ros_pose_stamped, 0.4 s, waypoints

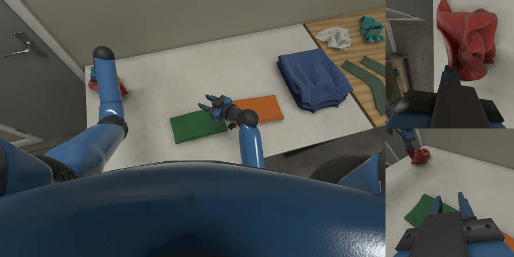R 467 -55 995, 61 62 -50, 76 -63 14, 41. L 581 451 931, -6 46 -89, 13 -88 -46, 3. Base. Head 0 69. Camera 87 0 1653, 36 0 -93, 0 -100 0
right_pose: {position: {x: 0.4674, y: -0.0546, z: 0.9945}, orientation: {x: -0.768, y: -0.399, z: -0.477, w: 0.154}}
right_gripper: {position: 0.0405}
left_pose: {position: {x: 0.5815, y: 0.4515, z: 0.9315}, orientation: {x: -0.969, y: -0.073, z: 0.015, w: 0.237}}
left_gripper: {position: 0.0032}
base: {forward: 0.0000, left: 0.0000, turn_left: 0.000}
head: {pan: -0.002, tilt: 1.201}

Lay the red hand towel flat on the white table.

right_pose: {position: {x: 0.4713, y: -0.0666, z: 1.0113}, orientation: {x: -0.764, y: -0.388, z: -0.486, w: 0.172}}
right_gripper: {position: 0.0435}
left_pose: {position: {x: 0.5830, y: 0.4089, z: 1.0180}, orientation: {x: -0.959, y: 0.123, z: -0.130, w: 0.221}}
left_gripper: {position: 0.0029}
